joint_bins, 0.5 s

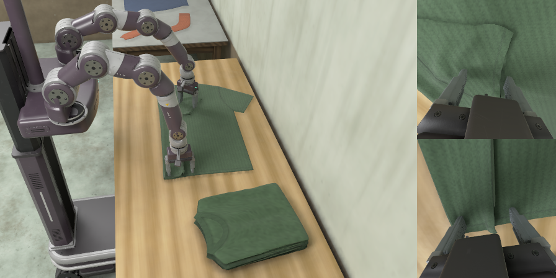R joints 6 51 43 73 2 12 -98, 446 -225 818, 3 0 -100, 100 0 3, 86. L joints 4 70 18 60 1 32 43, 548 217 833, 1 -1 -100, 74 -67 2, 74. Torso joints 819. Base. Camera 300 -1291 1955, 18 73 -67, 98 -20 4

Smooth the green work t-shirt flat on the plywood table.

128 128 128 128 128 128 128 235 156 91 158 171 163 83 83 178 128 128 128 128
